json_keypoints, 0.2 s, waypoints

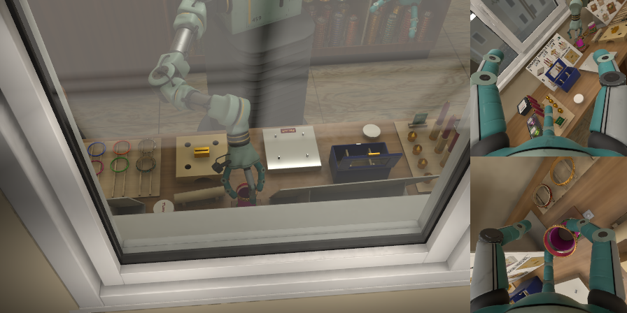R 700 -357 138, 50 -6 -86, -86 11 -50, 65, tips 0 -40 147, 36 20 147, -36 21 147. L 434 275 350, 60 -79 -7, -79 -59 -15, 142, tips 0 82 147, 71 -41 147, -71 -41 147. Base. Camera 1416 -694 1294, -57 24 -78, 41 91 -2
{"right": {"points": [640.2, -349.3, 241.5, 736.8, -361.4, 159.3, 663.7, -352.1, 116.3], "thumb": [0.0, -39.8, 146.7], "index": [35.7, 20.3, 146.9], "middle": [-35.5, 20.6, 146.9]}, "left": {"points": [361.5, 369.8, 358.2, 369.7, 226.7, 337.3, 498.2, 322.4, 362.0], "thumb": [0.0, 82.0, 146.6], "index": [71.1, -41.1, 146.5], "middle": [-71.1, -41.0, 146.5]}, "base": [0.0, 0.0, 0.000]}

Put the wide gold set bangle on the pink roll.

{"right": {"points": [640.6, -349.3, 230.1, 730.8, -360.6, 144.2, 670.4, -352.9, 108.7], "thumb": [0.0, -39.9, 147.0], "index": [23.7, 18.3, 144.9], "middle": [-24.7, 18.8, 145.0]}, "left": {"points": [361.8, 370.0, 358.0, 370.1, 227.0, 337.0, 498.6, 322.6, 362.0]}, "base": [-0.1, 0.1, 0.000]}
